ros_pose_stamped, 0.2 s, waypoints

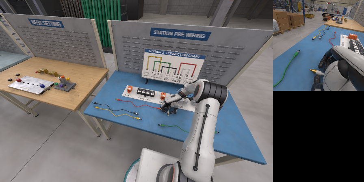R 545 26 0, -46 -3 -89, -6 100 0, 15, tips 24 41 155, 25 93 157, 9 62 105, -14 58 93, -30 55 85. Base. Camera 20 178 780, 67 19 -72, 27 -96 0
pose: {position: {x: 0.5449, y: 0.0260, z: 0.0002}, orientation: {x: 0.031, y: -0.970, z: 0.006, w: 0.240}}
gripper: {position: 0.0149}
thumb: {thumb_x: 0.0241, thumb_y: 0.0411, thumb_z: 0.1548}
index: {index_x: 0.0246, index_y: 0.0925, index_z: 0.1565}
middle: {middle_x: 0.0092, middle_y: 0.0620, middle_z: 0.1054}
ring: {ring_x: -0.0139, ring_y: 0.0575, ring_z: 0.0933}
little: {little_x: -0.0305, little_y: 0.0552, little_z: 0.0849}
base: {forward: 0.0000, left: 0.0000, turn_left: 0.000}

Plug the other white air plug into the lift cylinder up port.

pose: {position: {x: 0.5451, y: 0.0262, z: -0.0023}, orientation: {x: 0.031, y: -0.971, z: 0.006, w: 0.239}}
gripper: {position: 0.0146}
thumb: {thumb_x: 0.0240, thumb_y: 0.0406, thumb_z: 0.1546}
index: {index_x: 0.0239, index_y: 0.0926, index_z: 0.1565}
middle: {middle_x: 0.0092, middle_y: 0.0620, middle_z: 0.1055}
ring: {ring_x: -0.0139, ring_y: 0.0578, ring_z: 0.0934}
little: {little_x: -0.0302, little_y: 0.0552, little_z: 0.0850}
base: {forward: 0.0000, left: -0.0001, turn_left: 0.000}
